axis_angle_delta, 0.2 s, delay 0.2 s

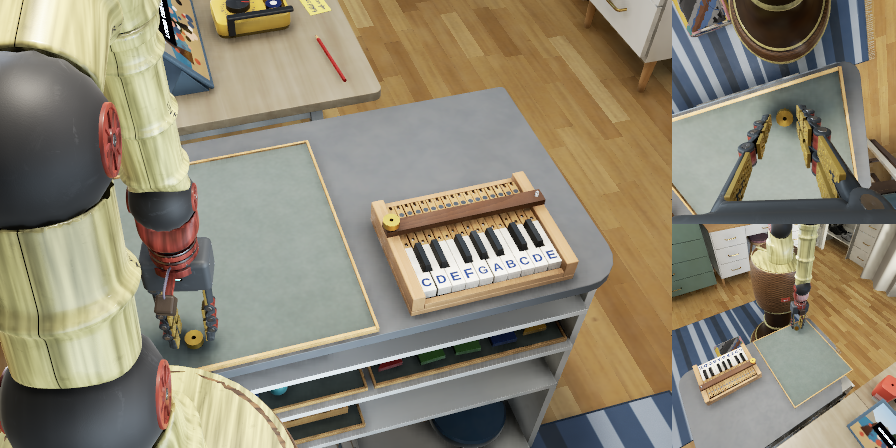R 384 22 769, -1 0 -100, -4 100 0, 38. Base. Camera -278 -196 1754, 66 1 -75, 2 -100 1

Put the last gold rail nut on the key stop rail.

position: 0.0 0.0 -1.4; gripper: 0.0
